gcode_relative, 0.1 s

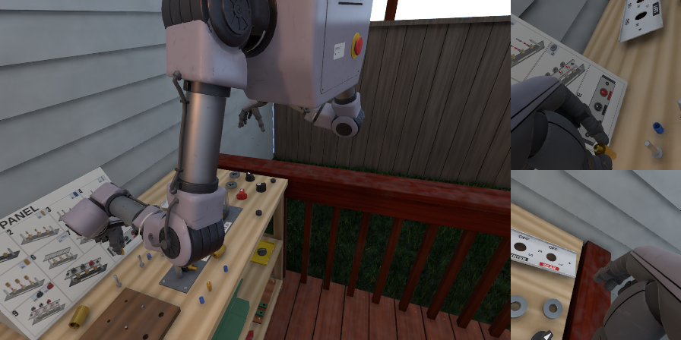R 399 -330 286, 0 0 -100, 100 0 0, 96, tips 15 -12 123, 26 105 124, 5 106 125, -16 106 122, -40 102 103. L 427 321 107, 0 1 -100, -84 54 0, 3, tips 14 -32 124, 21 -56 126, 5 -45 63, -12 -43 56, -28 -39 51. Base. Camera -269 537 686, 53 -69 -49, -81 -59 -4

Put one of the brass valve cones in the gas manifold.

T2 G91 G1 X6.3 Y-22.1 Z3.5 A0.0 B0.0 C-3.2 S0.0
